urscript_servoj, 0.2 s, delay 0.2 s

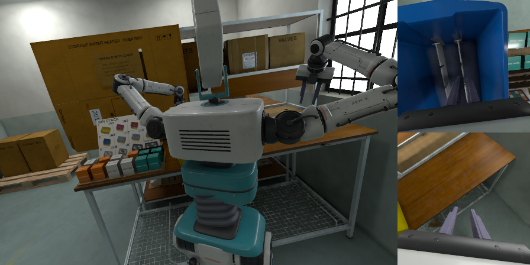R joints 145 73 -106 115 106 -94 57, 425 -327 1208, 45 9 -89, -20 -96 -20, 38. L joints -21 130 22 114 -58 72 -113, 392 328 1057, 1 0 -100, -54 84 0, 14. Torso joints 387. Base. Camera -562 -224 1430, 85 41 -33, 38 -91 -14
servoj([2.5282, 1.2759, -1.8446, 2.0028, 1.8504, -1.6340, 0.9994]) # right
rq_move(180) # right
servoj([-0.3635, 2.2638, 0.3834, 1.9937, -1.0060, 1.2575, -1.9794]) # left
rq_move(226) # left
set_torso([0.387])
set_base([0.000, 0.000, 0.0000])

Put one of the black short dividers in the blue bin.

servoj([2.5285, 1.2743, -1.8443, 2.0030, 1.8508, -1.6341, 1.0009]) # right
servoj([-0.1906, 2.2784, 0.4137, 1.8377, -0.8701, 1.5195, -2.0016]) # left
rq_move(214) # left
set_base([0.000, 0.000, -0.0001])
